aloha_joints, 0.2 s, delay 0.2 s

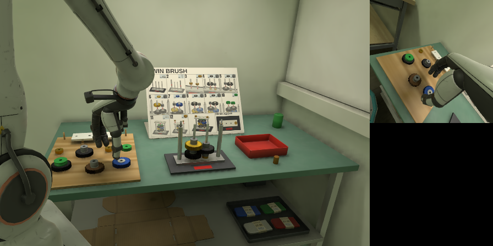R joints -22 1 132 42 47 -114, 400 276 82, 1 0 -100, 12 99 1, 75, tips 22 18 177, 33 115 178, 9 115 178, -14 57 93, -30 56 84. Torso joints 470. Base. Camera 8 -399 459, 69 63 -36, 69 -72 5
[-0.385, 0.016, 2.307, 0.736, 0.822, -1.995, 0.55, 0.022, 0.018, 0.177, 0.033, 0.115, 0.178, 0.009, 0.115, 0.178, -0.014, 0.057, 0.093, -0.030, 0.056, 0.084, 0.470, 0.000, 0.000, 0.000]

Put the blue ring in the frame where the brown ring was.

[-0.328, 0.143, 2.240, 0.772, 0.823, -2.098, 0.55, 0.022, 0.018, 0.177, 0.034, 0.115, 0.178, 0.009, 0.115, 0.178, -0.014, 0.057, 0.093, -0.030, 0.056, 0.084, 0.471, 0.000, 0.000, 0.000]
